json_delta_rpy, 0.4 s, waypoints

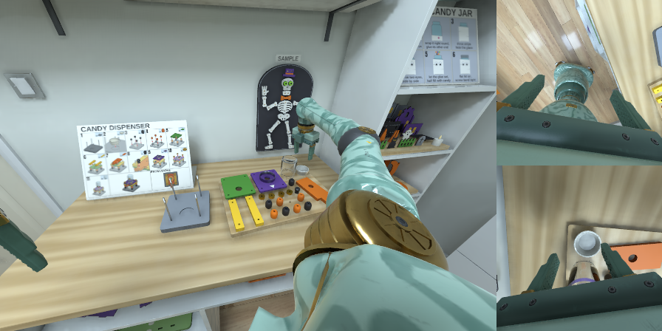R 271 -803 116, -5 -12 -99, -90 43 -1, 70. L 412 18 285, 0 0 -100, 0 -100 0, 110. Base. Head -60 32. Camera 144 -78 478, 43 -73 -53, -86 -51 0

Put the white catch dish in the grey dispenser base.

{"right": {"position": {"x": -7.7, "y": 7.8, "z": -24.8}}, "left": {"position": {"x": 0.0, "y": 0.1, "z": 0.0}}}
